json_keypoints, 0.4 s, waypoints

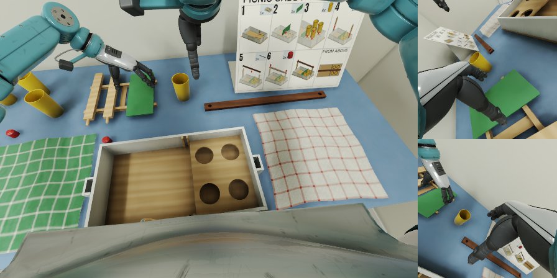R 493 0 249, 0 0 -100, 100 0 0, 96, tips 15 -12 123, 21 106 124, 4 106 125. L 598 216 75, 0 0 -100, -6 100 0, 96, tips 15 12 123, 21 -106 124, 4 -106 125. Base. Camera 146 -5 489, 47 -4 -88, -8 -100 0
{"right": {"points": [492.7, -0.5, 368.7, 434.7, -0.5, 248.7, 550.7, -0.5, 248.7], "thumb": [15.0, -12.0, 123.1], "index": [21.2, 105.6, 124.3], "middle": [4.0, 106.3, 125.3]}, "left": {"points": [597.5, 215.8, 195.3, 594.3, 273.6, 75.3, 601.2, 157.8, 75.4], "thumb": [15.1, 12.0, 123.1], "index": [21.2, -105.7, 124.2], "middle": [4.1, -106.2, 125.3]}, "base": [0.0, 0.0, 0.000]}

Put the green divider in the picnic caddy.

{"left": {"points": [597.9, 216.7, 131.3, 593.6, 274.7, 11.3, 600.5, 158.9, 11.2]}}
